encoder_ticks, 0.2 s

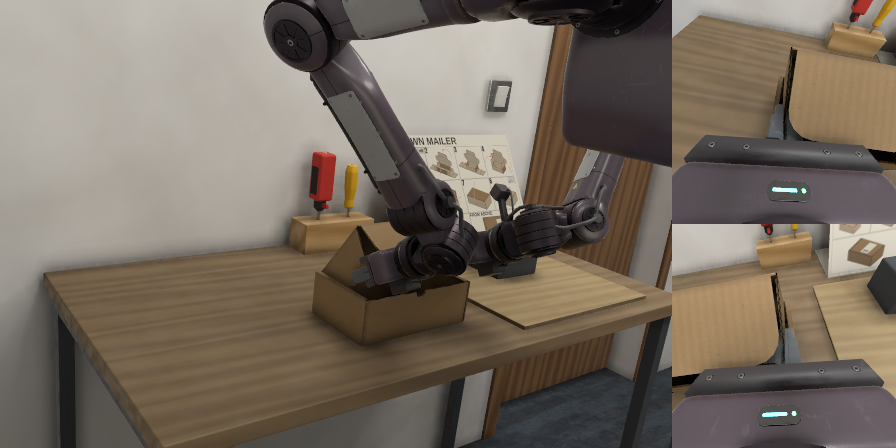R joints 69 25 -145 102 52 -73 93, 471 -110 109, 85 -1 -52, -4 -100 -4, 2. L joints 79 17 -146 105 4 -80 143, 468 95 108, 86 4 -51, 7 -100 5, 2. Torso joints 852. Base. Camera -344 747 487, 78 -57 -27, -56 -82 10
2837,2332,394,3211,2638,1217,3107,2,2942,2243,392,3237,2092,1134,3673,2,852,0,0,2048

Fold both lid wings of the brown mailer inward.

2836,2333,396,3210,2635,1220,3107,0,2942,2245,393,3239,2091,1134,3672,20,852,0,0,2048
